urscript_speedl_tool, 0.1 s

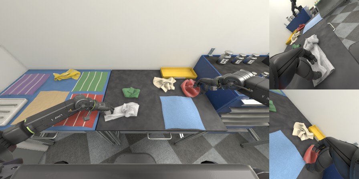R 407 444 367, 0 100 0, -18 0 98, 44, tips 13 11 104, 18 67 105, 3 68 105, -11 68 102, -23 70 92. L -180 573 267, 1 100 0, -94 1 -34, 31, tips 13 -17 105, 20 -62 106, 5 -61 106, -8 -34 55, -18 -33 50. Base. Head 0 50. Camera 1396, 0 77 64, 100 0 0

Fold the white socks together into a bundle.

speedl(in_tool([0.000, 0.000, 0.000, 0.00, 0.00, 0.00]), a=5) # right
rq_move(114) # right
set_thumb([0.000, 0.000, 0.000]) # right
set_index([0.000, 0.000, 0.000]) # right
set_middle([0.000, 0.000, 0.000]) # right
set_ring([0.000, 0.000, 0.000]) # right
set_little([0.000, 0.000, 0.000]) # right
speedl(in_tool([0.003, 0.001, 0.035, 0.00, 0.00, 0.00]), a=5) # left
rq_move(156) # left
set_thumb([0.000, 0.000, 0.000]) # left
set_index([0.000, 0.000, 0.000]) # left
set_middle([0.000, 0.000, 0.000]) # left
set_ring([0.000, 0.000, 0.000]) # left
set_little([0.000, 0.000, 0.000]) # left
set_base([0.000, 0.000, 0.00])
set_head([0.00, 0.00])
